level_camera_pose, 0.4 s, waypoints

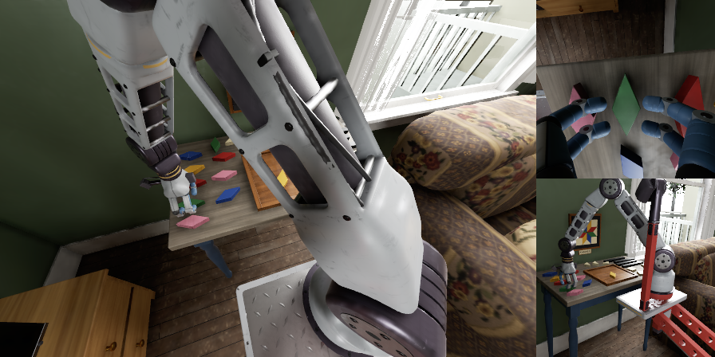R -268 517 329, -1 100 0, -23 0 97, 43, tips 18 -30 130, 18 29 131, -18 29 131, -18 -29 131. Camera 541, 0 76 64, 100 0 0
R433629332499600500477500597043t500500500i500500500m500500500r500500500

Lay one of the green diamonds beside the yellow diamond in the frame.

R433632332499600500478499598031t500507500i500492500m500492500r500508500
